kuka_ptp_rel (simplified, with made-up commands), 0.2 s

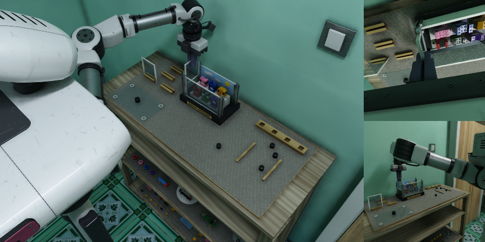R joints -61 109 92 86 -109 -91 -24, 775 167 169, -1 1 -100, 1 -100 -1, 3. Torso joints 606. Base. Camera 65 -507 946, 45 48 -75, 70 -72 -4

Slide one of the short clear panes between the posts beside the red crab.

PTP_REL {A1 -0.08, A2 -1.63, A3 1.50, A4 1.19, A5 1.54, A6 1.91, A7 -0.63}
GRIP(0.3)
